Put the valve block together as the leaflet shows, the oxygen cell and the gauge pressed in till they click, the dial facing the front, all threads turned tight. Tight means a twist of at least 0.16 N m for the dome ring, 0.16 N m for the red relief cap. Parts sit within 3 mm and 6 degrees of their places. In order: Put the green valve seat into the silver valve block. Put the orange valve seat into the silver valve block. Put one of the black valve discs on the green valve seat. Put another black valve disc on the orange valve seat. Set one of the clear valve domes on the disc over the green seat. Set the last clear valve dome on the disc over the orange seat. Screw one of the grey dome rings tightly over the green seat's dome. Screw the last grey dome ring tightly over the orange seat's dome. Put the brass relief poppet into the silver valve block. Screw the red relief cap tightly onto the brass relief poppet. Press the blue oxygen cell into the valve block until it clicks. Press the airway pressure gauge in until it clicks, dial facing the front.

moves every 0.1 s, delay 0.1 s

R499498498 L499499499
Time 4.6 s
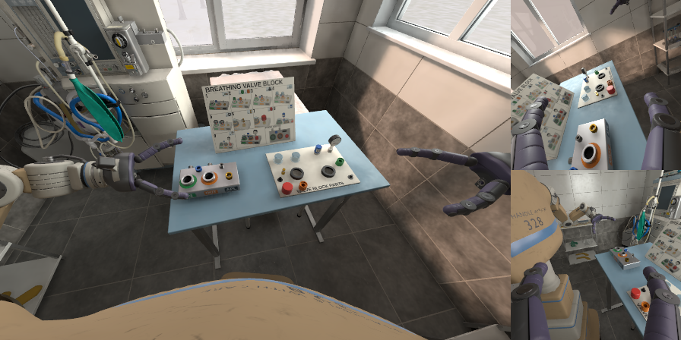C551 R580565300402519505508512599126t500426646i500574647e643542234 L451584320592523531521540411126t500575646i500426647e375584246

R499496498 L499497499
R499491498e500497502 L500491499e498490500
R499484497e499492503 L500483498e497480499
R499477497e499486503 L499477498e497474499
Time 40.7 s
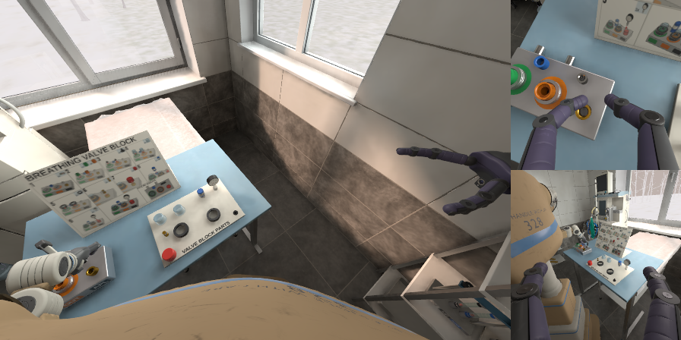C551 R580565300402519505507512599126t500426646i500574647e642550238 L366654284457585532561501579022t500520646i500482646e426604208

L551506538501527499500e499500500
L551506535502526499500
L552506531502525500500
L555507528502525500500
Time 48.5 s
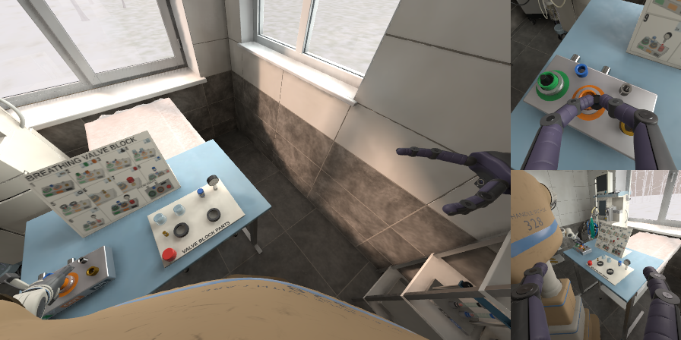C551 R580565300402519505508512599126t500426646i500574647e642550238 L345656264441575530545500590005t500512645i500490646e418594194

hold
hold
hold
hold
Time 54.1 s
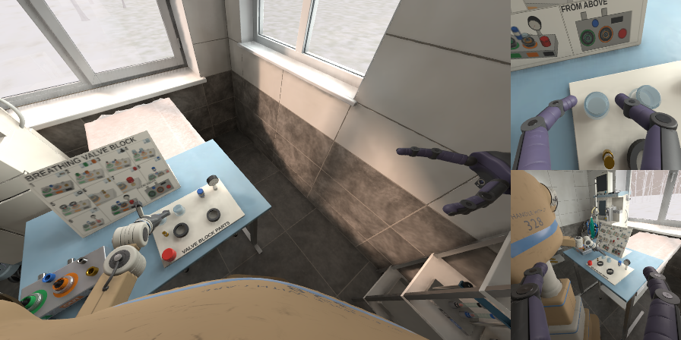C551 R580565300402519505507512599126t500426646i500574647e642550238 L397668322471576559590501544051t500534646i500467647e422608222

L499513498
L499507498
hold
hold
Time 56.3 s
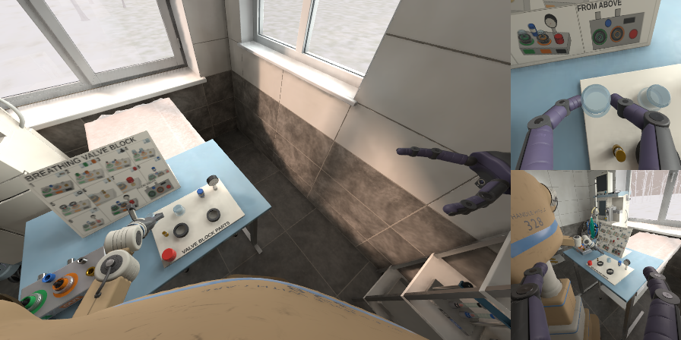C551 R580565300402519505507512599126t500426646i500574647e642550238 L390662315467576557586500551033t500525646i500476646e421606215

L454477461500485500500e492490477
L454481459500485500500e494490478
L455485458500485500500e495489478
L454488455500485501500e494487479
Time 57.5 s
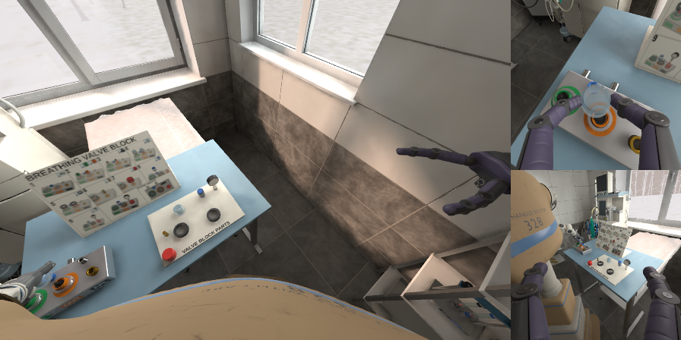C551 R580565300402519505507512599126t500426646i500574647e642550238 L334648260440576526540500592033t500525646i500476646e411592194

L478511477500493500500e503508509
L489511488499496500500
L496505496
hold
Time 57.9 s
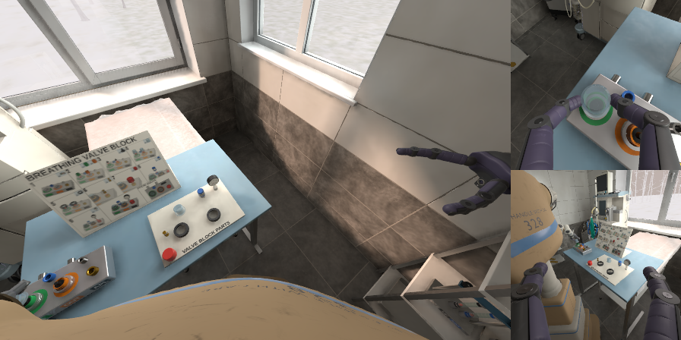C551 R580565300402519505508512599126t500426646i500574647e642550238 L326652251438576520532500595033t500525646i500476646e412594197

hold
hold
hold
L500500500
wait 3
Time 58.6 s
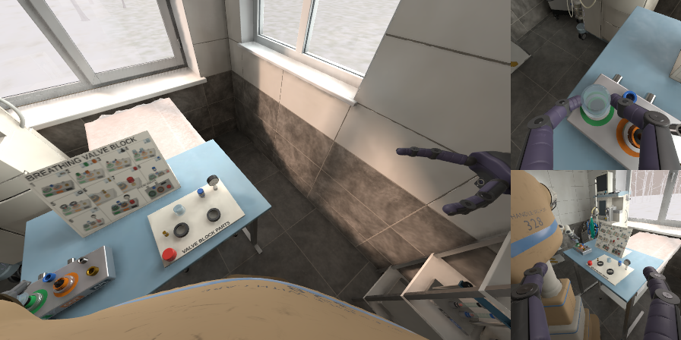C551 R580565300402519505508512599126t500426646i500574647e642550238 L326652251438576520531500595033t500525646i500476646e412594197

L501500500
L502502499
L502504499
L501505499
L499505499501500500500
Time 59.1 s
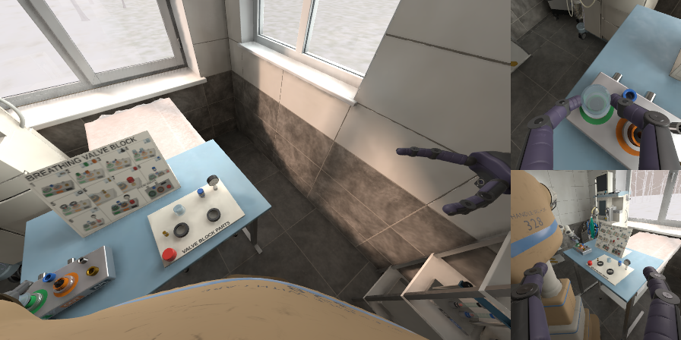C551 R580565300402519505508512599126t500426646i500574647e642550238 L327654251438576520531500595033t500525646i500476646e413595197

L499506499
L499505500
L500505500
L500505499
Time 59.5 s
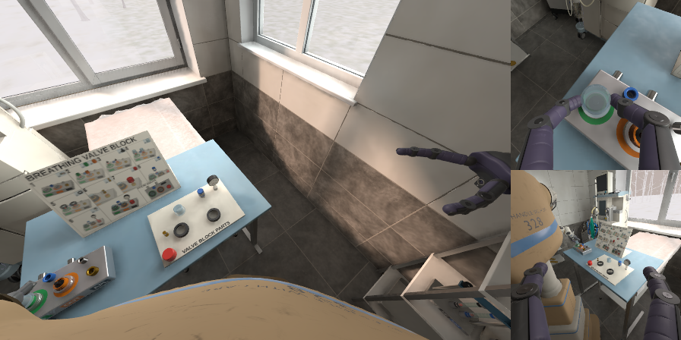C551 R580565300402519505508512599126t500426646i500574647e642550238 L327656251438576521531500595033t500525646i500476646e413595198

L500505499
L499505499
L499505499
L499504500
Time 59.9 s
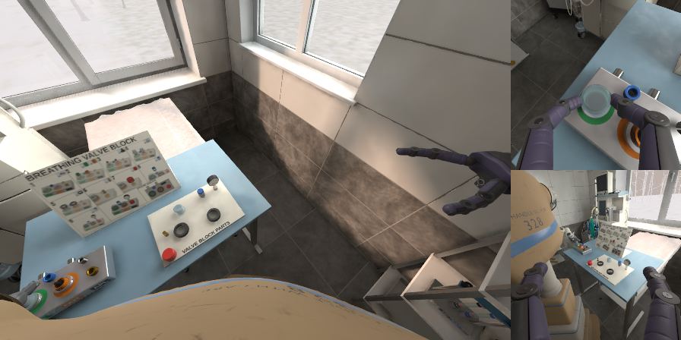C551 R580565300402519505508512599126t500426646i500574647e642550238 L327659251438576521531500595033t500525646i500476646e414596198

hold
hold
hold
Lt500494498i500508498
L499500499499501500500t500501500i500501500
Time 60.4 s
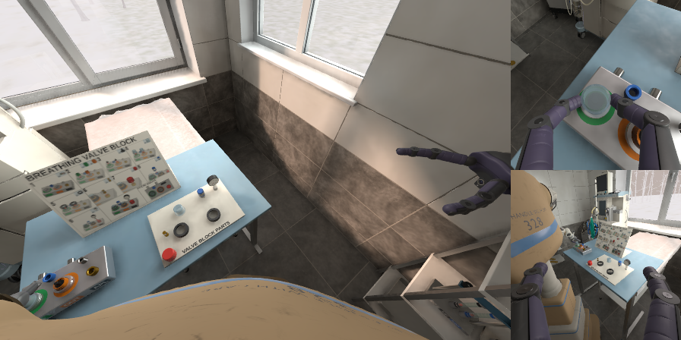C551 R580565300402519505508512599126t500426646i500574647e642550238 L327659251438576521531500595033t500526646i500475646e413596199

Lt500502500i500498500
L500498499t500504500i500496500
L500493499t500507500i500492500
L500486501500501500500
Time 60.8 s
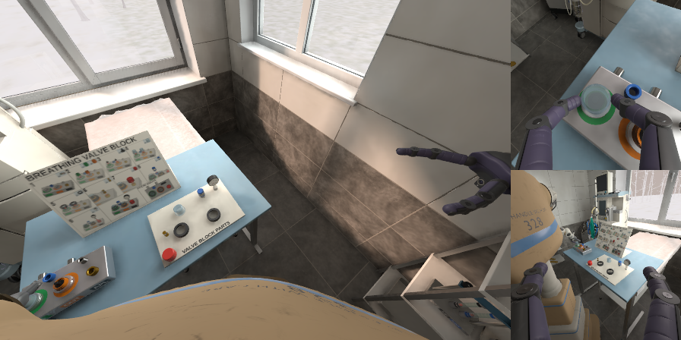C551 R580565300402519505508512599126t500426646i500574647e642550238 L327658251438576521532501595043t500531646i500471646e414596198

L506478506500502500500
L515475514500504500500
L526482526500508500500e505499496
L536492536500511500500e508502500
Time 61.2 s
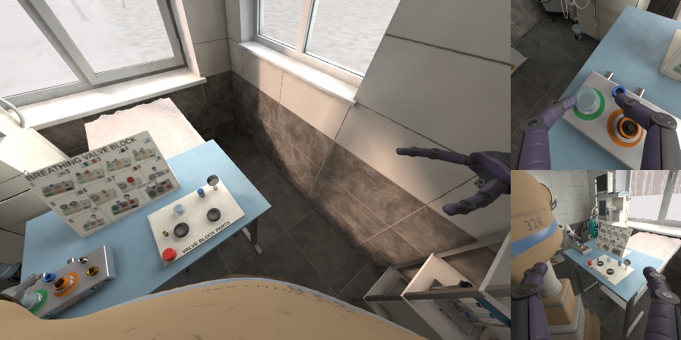C551 R580565300402519505508512599126t500426646i500574647e642550239 L333649258439576525538501592051t500534646i500467646e415595196

L541499541500512499500e511506505
L541502542500512499500e512509509
L541504541500512499500e511510511
L542504541500512499500e511510513
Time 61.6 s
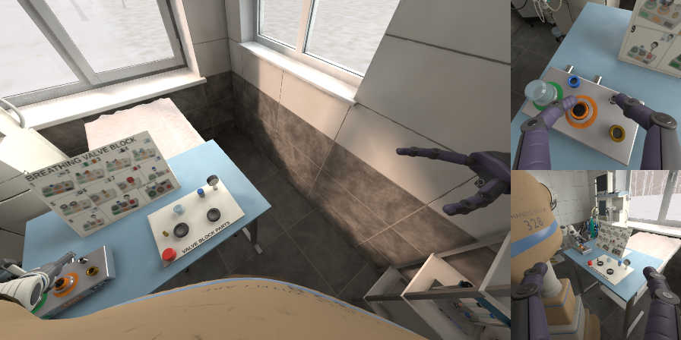C551 R580565300402519505508512599126t500426646i500574647e642550238 L351650276445576534554501584051t500534646i500467646e420598199

L541504541500512499500e510510515
L541505540500512500500e509510516
L541506540501512500500e508510517
L542507539501513500500
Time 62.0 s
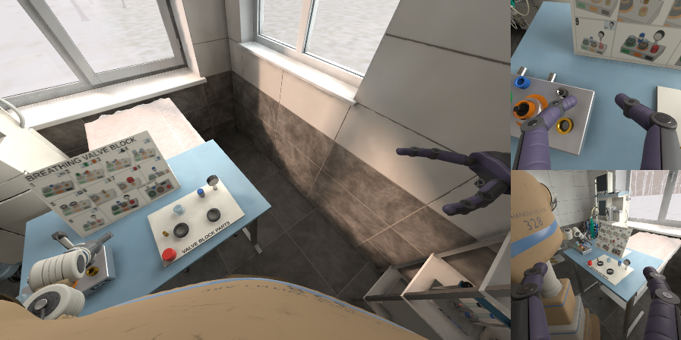C551 R580565300402519505508512599126t500426646i500574647e642550238 L369652294452577543568501573051t500534646i500467646e423603206

L542508538500514500500
L543509537500515500500
L543510537501515499500
L542510535501515499500e503507520
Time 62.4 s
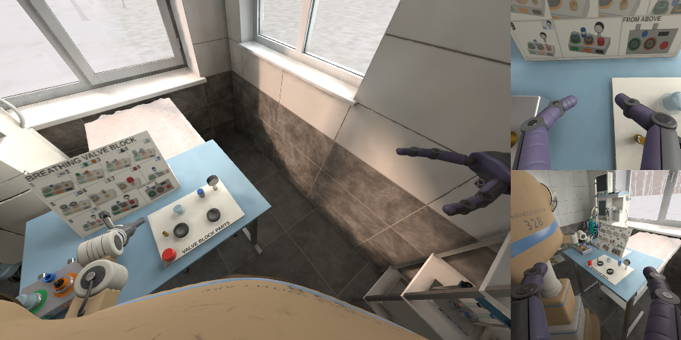C551 R580565300402519505508512599126t500426646i500574647e642550238 L387657310462576552582501558051t500534646i500467646e427606215

L544511536501516500500e502507522
L542511535501515500500e502506523
L540512533500514499500
L535512529500513499500
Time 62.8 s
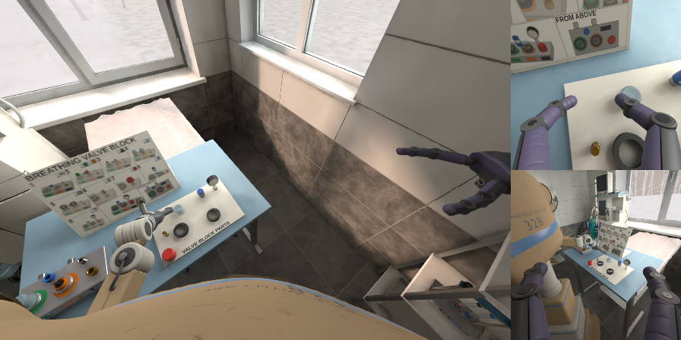C551 R580565300402519505508512599126t500426646i500574647e642550238 L406662326474576560592501539051t500534646i500467646e428609225

L526511521501510499500
L516510513501507499500
L507506505
hold
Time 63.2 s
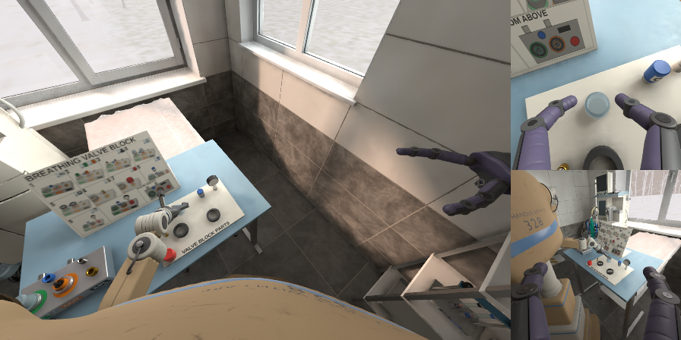C551 R580565300402519505508512599126t500426646i500574647e642550238 L414666333481576563596500529051t500534646i500467646e429610230

L499499498500500500500
hold
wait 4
L498499498
hold
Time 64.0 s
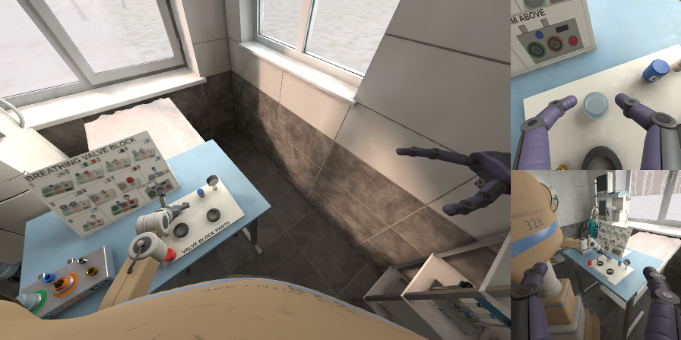C551 R580565300402519505507512599126t500426646i500574647e642550238 L414666333481576562596500529051t500534646i500467646e429610229

hold
hold
L499507499
L499515499
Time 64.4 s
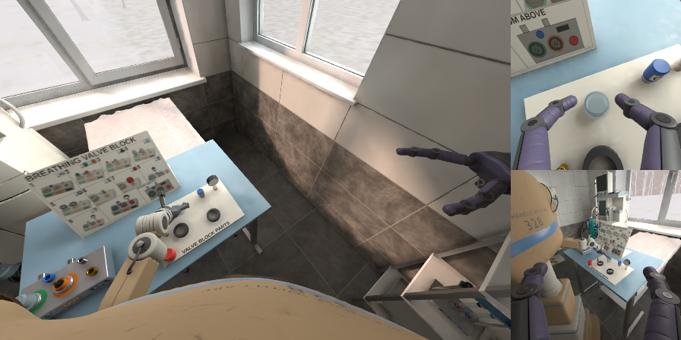C551 R580565300402519505507512599126t500426646i500574647e642550238 L414667333481576562596500529051t500534646i500467646e429610230

L499516499
L499512498
L499506498
hold
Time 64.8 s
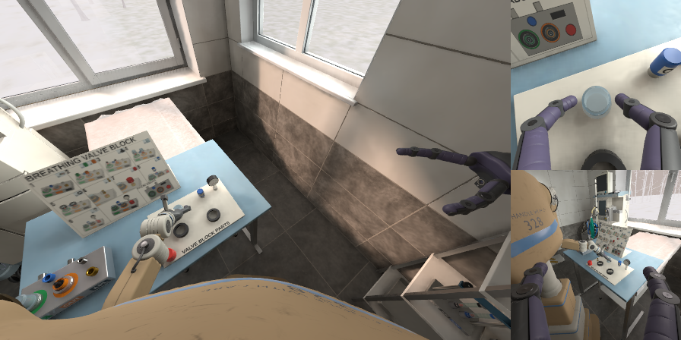C551 R580565300402519505507512599126t500426646i500574647e642550238 L414673332481576562596500529051t500534646i500467646e429610230

L499500499
hold
Lt500495500i500505500
hold
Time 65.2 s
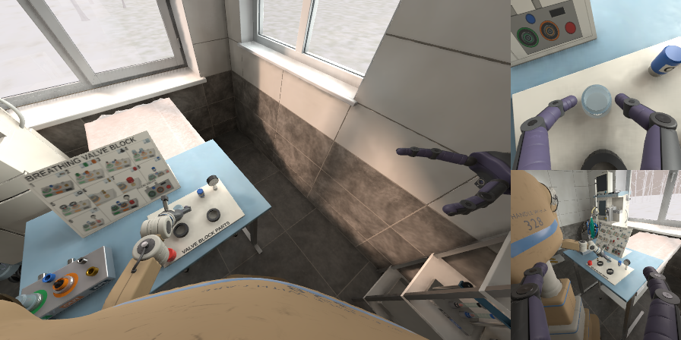C551 R580565300402519505507512599126t500426646i500574647e642550238 L414673332481576562596500529049t500533646i500467646e429610231

Lt500495500i500505500
Lt500495500i500505500
Lt500495500i500505500
Lt500495500i500505500
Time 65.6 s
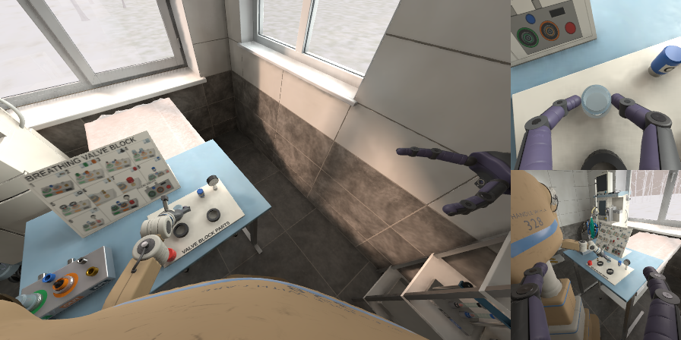C551 R580565300402519505507512599126t500426646i500574647e642550238 L414673332481576562596500529036t500526646i500474647e429610231

Lt500499500i500501500
Lt500496499i500507498
Lt500492497i500513496
Lt500489497i500517495
L499498499
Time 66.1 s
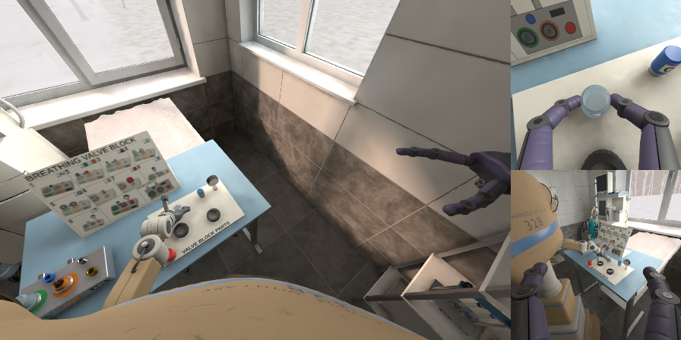C551 R580565300402519505507512599126t500426646i500574647e642550238 L414673332481576562596500529033t500525646i500475646e429610231

L499494499t500489497
L497489497
L489485489500496500500
L478483478500492500500
